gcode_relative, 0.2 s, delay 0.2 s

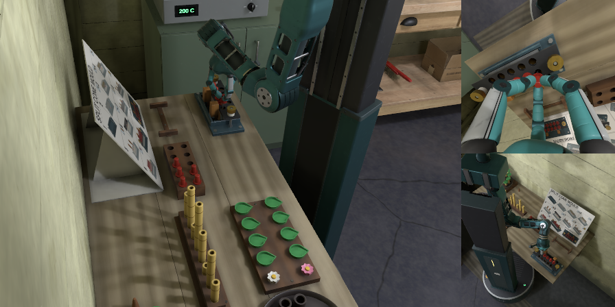R -3 -325 931, 0 -1 -100, 99 11 0, 9, tips 0 -13 152, 11 6 153, -11 6 152. Base. Camera 910 544 1741, -57 -51 -64, -70 71 6

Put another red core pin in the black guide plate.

G91 G1 X-0.2 Y0.2 Z-5.4 A0.0 B0.0 C0.0 S0.0
